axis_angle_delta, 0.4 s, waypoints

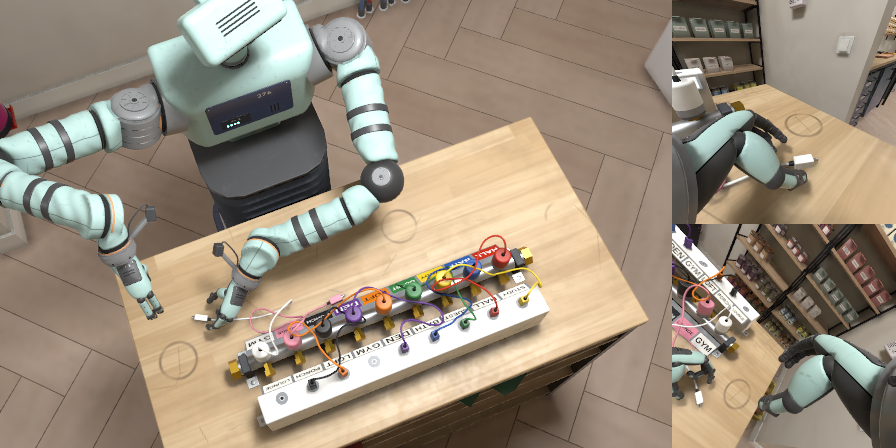R 442 -311 275, 0 0 -100, 100 0 0, 53, tips 13 6 104, 20 72 105, 6 72 105. L 435 -242 40, -23 -66 -71, -95 32 0, 29, tips 12 -10 104, 13 -68 105, 6 -36 62. Base. Camera 974 -88 1572, -38 11 -92, 37 93 -4

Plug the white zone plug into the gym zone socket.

right position: 0.0 0.0 0.0; gripper: 5.3; thumb: 0.0 0.0 0.0; index: 0.0 0.0 0.0
left position: -0.2 -1.3 -1.8; rotation: -0.05 -0.01 -1.00 9.1; gripper: 2.0; thumb: 0.1 -0.6 0.0; index: 0.0 0.7 0.0; middle: 0.0 0.0 0.0
base: 0.0 0.0 0.0
